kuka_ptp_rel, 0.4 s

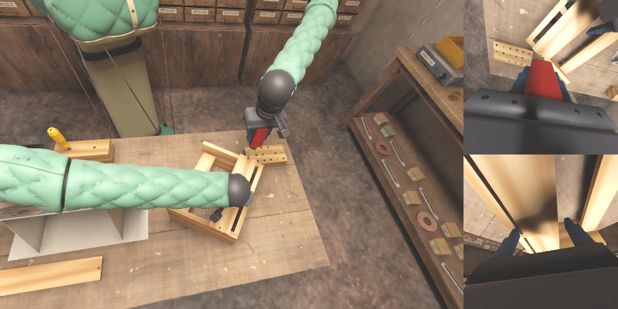R joints 80 21 -107 82 102 -59 -68, 784 62 147, -18 29 -94, -84 -54 0, 90. L joints 75 48 -87 112 -102 87 41, 702 193 288, -1 0 -100, -40 -92 0, 42. Torso joints 890. Base. Camera 950 -182 868, -35 39 -85, 58 80 13

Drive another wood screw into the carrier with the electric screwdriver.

R: PTP_REL {A1 1.67, A2 1.79, A3 1.12, A4 2.29, A5 0.34, A6 -1.64, A7 0.62}
L: PTP_REL {A1 2.22, A2 0.86, A3 1.74, A4 1.98, A5 2.51, A6 2.70, A7 0.63}
L: GRIP(32.0)
SET_torso({t1 0.8})
